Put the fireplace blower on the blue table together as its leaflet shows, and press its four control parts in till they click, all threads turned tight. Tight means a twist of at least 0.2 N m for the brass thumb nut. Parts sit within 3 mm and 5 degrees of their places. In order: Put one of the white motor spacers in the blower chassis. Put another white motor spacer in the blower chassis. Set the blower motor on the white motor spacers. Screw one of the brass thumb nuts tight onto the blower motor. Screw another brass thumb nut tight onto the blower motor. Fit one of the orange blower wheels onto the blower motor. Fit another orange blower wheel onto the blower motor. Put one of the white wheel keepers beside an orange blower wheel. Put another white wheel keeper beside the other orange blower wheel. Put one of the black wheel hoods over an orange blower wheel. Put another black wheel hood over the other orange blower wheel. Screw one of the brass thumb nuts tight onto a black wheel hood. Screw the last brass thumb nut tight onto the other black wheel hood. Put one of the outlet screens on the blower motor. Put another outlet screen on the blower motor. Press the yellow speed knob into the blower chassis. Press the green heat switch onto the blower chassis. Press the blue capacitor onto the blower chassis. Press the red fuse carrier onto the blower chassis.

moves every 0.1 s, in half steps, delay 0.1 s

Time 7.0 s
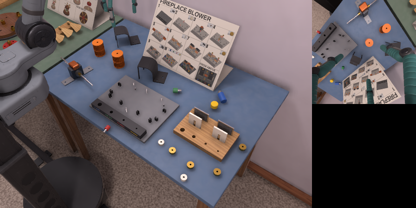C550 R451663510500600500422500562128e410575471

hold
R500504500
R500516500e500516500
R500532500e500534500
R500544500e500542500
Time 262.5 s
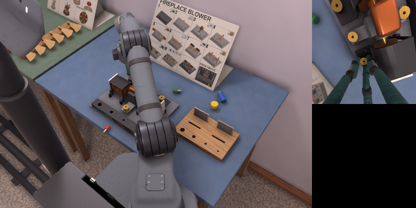C550 R463727479499600500457500410025e477636425

R502502501499616497500
R502502501499616497500
R502502501498616499500
R502502501500616500500
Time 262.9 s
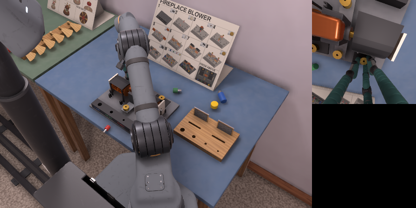C550 R463727479500600500403500477025e475636425

R502502501501616498500
R502502501499616497500
R502502501498616499500
R502502501500616500500e484500496
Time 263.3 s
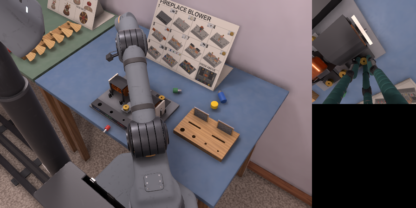C550 R463727479499600500421500561025e474636425

R500502500501616498500
R500502500499616497500
R500502500499616497500
R500502500499616497500
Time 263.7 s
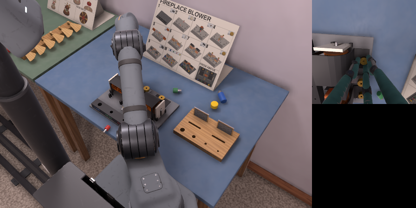C550 R463727479499600500486500599025e471636424

R500502500499616497500
R500502500498616499500
R502502501498616499500
R502502501499616497500
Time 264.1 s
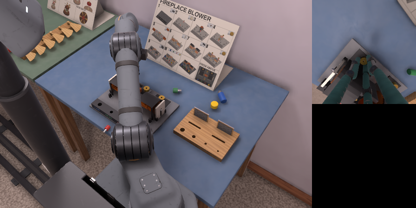C550 R463727479499600500576501565025e470637423

R502502501499614497500
R502502501499582497500
R501502503500534500500
R501502503500506500500
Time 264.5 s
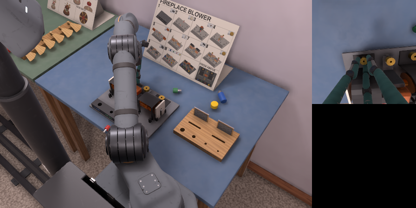C550 R463727479499600500600501497025e468639422

hold
R500500500500500500500
hold
hold
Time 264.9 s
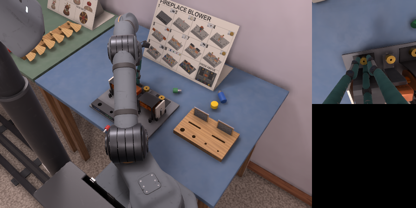C550 R463727479499600500599501489025e468639422

hold
hold
R500500500500500500510
R500500500500500500506
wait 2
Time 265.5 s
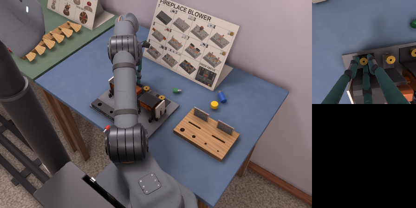C550 R463727479499600500599501489031e468639422

R499498502
R499494502
R500492500500472500500
R500490500500426500500
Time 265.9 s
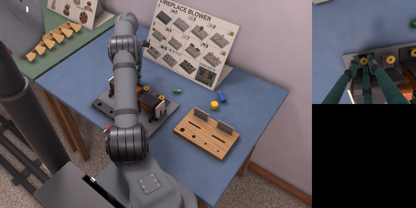C550 R463726479499600500600501492031e468639422

R500490500500396500500
R502492501502386501500
R500494500502384501500
R500498500500386500500
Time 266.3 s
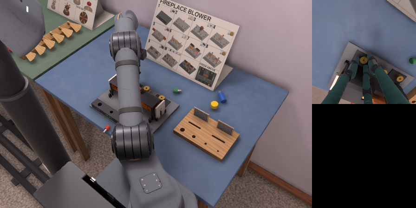C550 R463724479500600500576500565031e470636423

R499500502499386502500
R500500500499384502500
R500500500501384503500
R500500500501386503500
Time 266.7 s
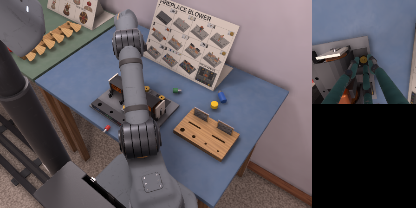C550 R463724479500600500498500600031e472635424

R500500500500386500500
R500500500500386500500
R500500500499386502500
R500500500501386503500
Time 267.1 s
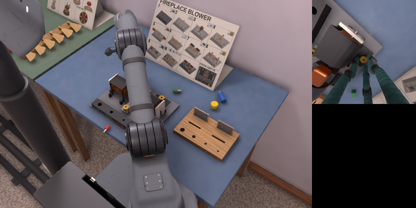C550 R463724479500600500422500563031e474635424

R500500500501384503500
R500500500500384500500
R500500500500386500500
R500500500499386502500
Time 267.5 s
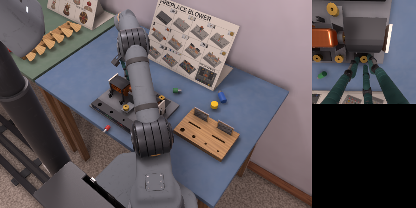C550 R463724479500600500402500480031e476635424

R501500498499386502500
R500500500500386500500
R500500500502384501500
R500500500500384500500
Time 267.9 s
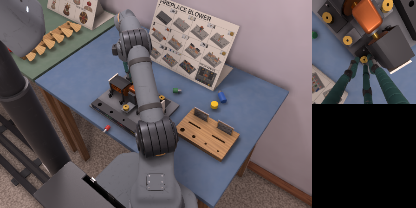C550 R463724479500600500453500412031e477636424

R500500500500386500500
R500500500499386502500
R500502500499386502500
R500506500500386500500
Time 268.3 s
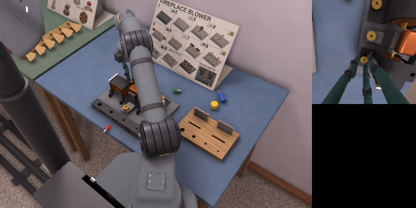C550 R463724479499600500538500407031e478637424

R500512500502410501500
R500516500502456501500
R503514499500490500487
R498508499
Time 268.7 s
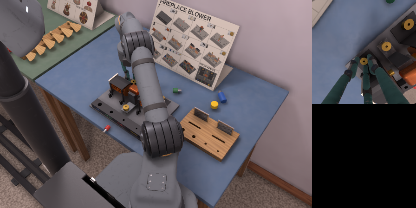C550 R463727479500600500579500439031e479638424

hold
hold
hold
hold
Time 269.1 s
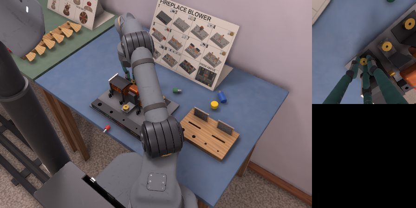C550 R463727479500600500579500439025e479638425

R499500502500526500490
R499500502500568500500
R499500502500598500500
R499500502498608499500
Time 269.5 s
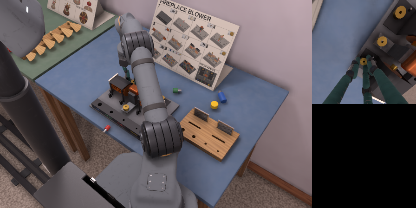C550 R463727479499600500554500416025e479638425

R501500503498608499500
R501500503500608500500
R501500503501608498500
R501500503501608498500
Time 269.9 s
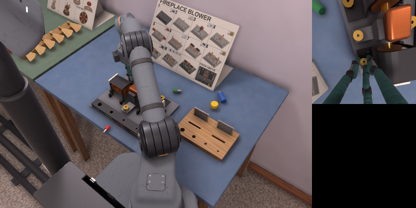C550 R463727479499600500474499403025e478638425

R501500503501608498500
R501500503500608500500e489492500
R501500503500606500500
R501500503499606497500
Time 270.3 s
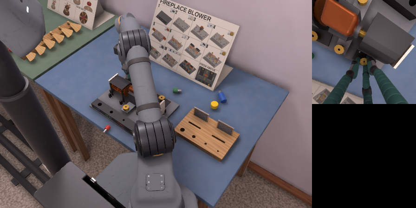C550 R463728479499600500412499453025e476636425

R501500503499608497500
R501500503501608498500
R502500501501608498500
R502500501501608498500
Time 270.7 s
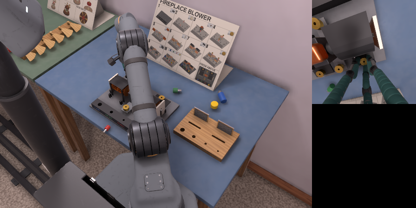C550 R463728479499600500406499533024e475636425

R502500501501608498500
R502500501498608499500
R502502501498608499500
R502502501499608497500
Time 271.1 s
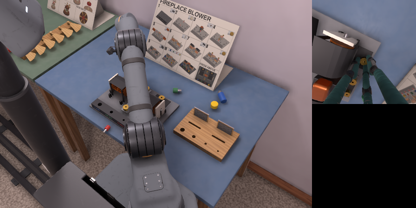C550 R463728479499600500460500592025e473636424

R502502501499606497500
R502502501499606497500
R502502501499608497500
R502502501499608497500
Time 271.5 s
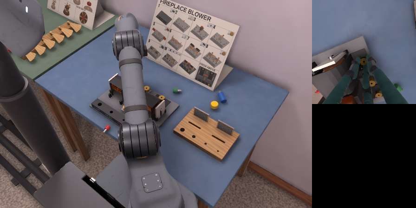C550 R463728479499600500539500592025e472636424

R502502501498598499500
R500502500498578499500
R500502500500564500500
R500502500501560498500
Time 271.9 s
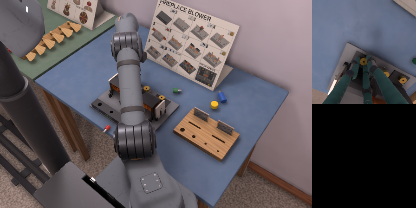C550 R463728479499600500587501549025e470637424

R499502502500548500500
R499502502500526500500
hold
hold
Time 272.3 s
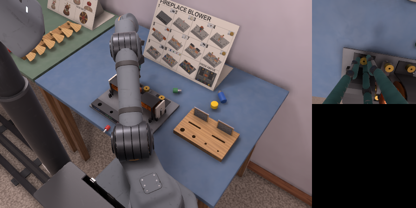C550 R463728478499600500597501525025e470637423

R501500503500502500510
R501498503500502500506
hold
hold
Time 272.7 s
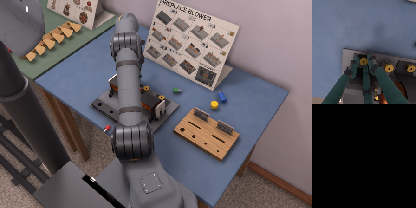C550 R463727479499600500597501524031e470638423

hold
hold
hold
R500476500
R500452500
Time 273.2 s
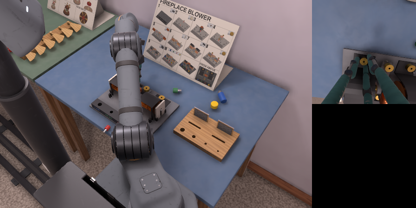C550 R463727479499600500597501524031e470637423

R500436500
R506430496500498500500
R527436477498492499500
R557448452498482499500
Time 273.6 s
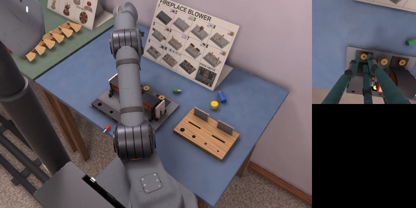C550 R463714479499600501597501524031e471632421

R577464435500464500500e534428445
R588478426500448500540e538434440
R589488423498432499540
R592492422498420499540
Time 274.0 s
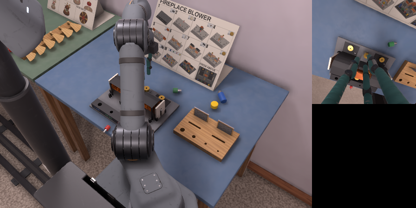C550 R479706466499600501588500548031e478617409

R594494422498412499540
R592494422498408499540
R590496421498408499540
R592498422498410499534
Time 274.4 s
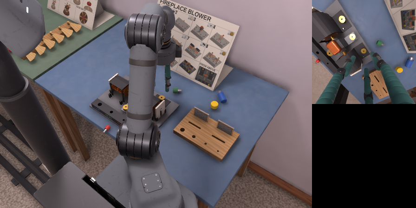C550 R499704449500600501540499591061e489606396

R594500422498420499500
R592504422498432499500
R588512425496448498500
R578520433496464498500
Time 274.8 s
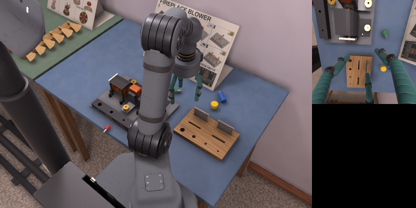C550 R516704434500600501486498599093e499600385

R551528456498482499500
R524532480498494499500
R508522492
hold
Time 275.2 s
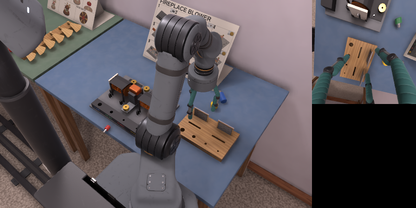C550 R530709421500600501464499593095e507600383

R500500500
hold
hold
hold
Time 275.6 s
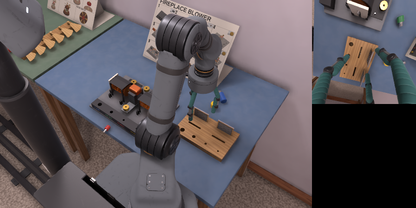C550 R531711421500600500463500593095e507600383

hold
hold
R502518501
R502538501501498503500
R502544501
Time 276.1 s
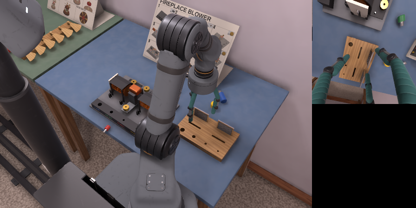C550 R531714421500600500463500593095e508601384

R502538501500500500473
R498522499
R498508499
R500502500
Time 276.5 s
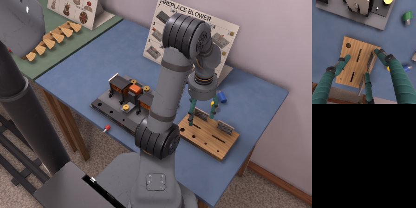C550 R531721421500600500463500593085e511603389

hold
hold
R500478500
R497454501
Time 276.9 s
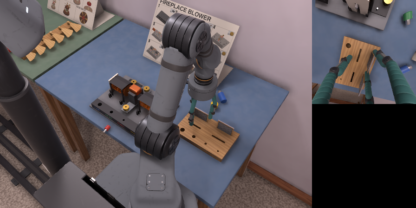C550 R531720421500600500463500593079e511603389

R485436500
R467428501500500500500
R437432506
R410440507
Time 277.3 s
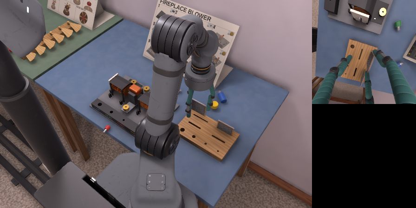C550 R526706421500600501463499593079e505599381

R397446508
R393450507
R391456506e438494476
R390462508
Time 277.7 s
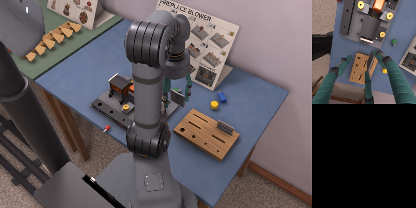C550 R504694423500600501463499593079e491596373

R387476506
R388494507
R406530506499502502500
R429564504
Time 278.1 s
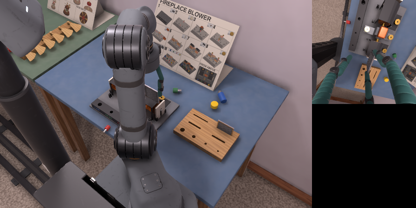C550 R482690424500600500463500593079e479596370

R460578503
R487576501
R501562498
R503546499
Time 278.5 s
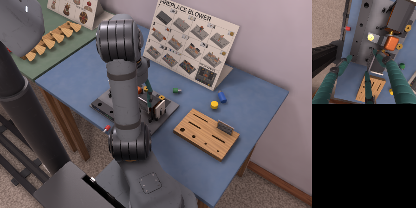C550 R472707425500600499464501593079e474598378

R503524499
hold
hold
R500500500
